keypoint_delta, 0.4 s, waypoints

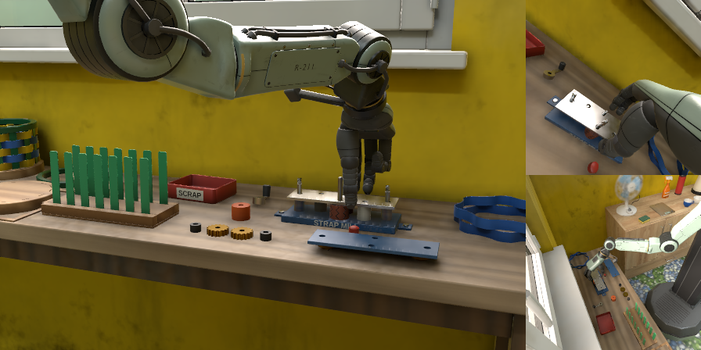R 156 247 934, 1 100 3, 34 -3 94, 67, tips 20 13 149, 30 99 150, 8 99 150, -13 48 80. Camera 304, 0 23 97, 100 0 0

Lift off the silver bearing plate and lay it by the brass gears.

R499510500499501495503500504t500500500i500500500m500500500r500500499
